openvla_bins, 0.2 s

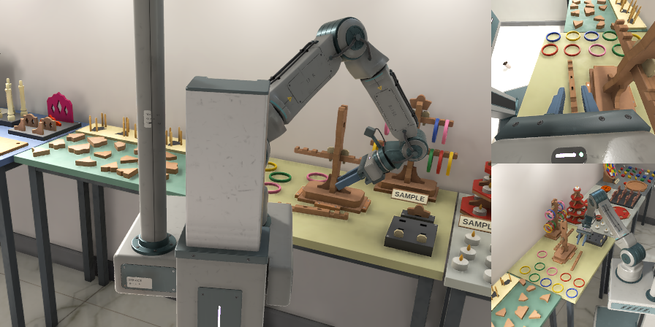R 271 53 1516, -76 46 46, 31 -36 88, 31. Base. Camera 692, 4 -93 -36

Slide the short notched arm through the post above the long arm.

110 151 142 124 125 125 72 128 128 128
